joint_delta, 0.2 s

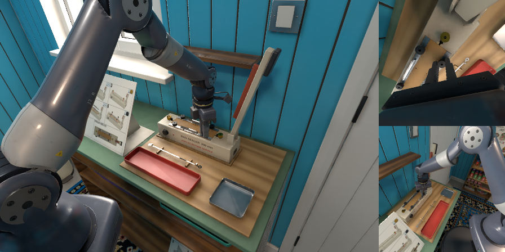R joints 39 55 74 0 51 32, 469 -332 104, 0 0 -100, -95 -33 0, 19. Torso joints 584. Base. Camera -168 -311 600, 81 4 -59, 1 -100 -6

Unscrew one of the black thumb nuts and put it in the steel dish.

R501500499501502207497 B500500500
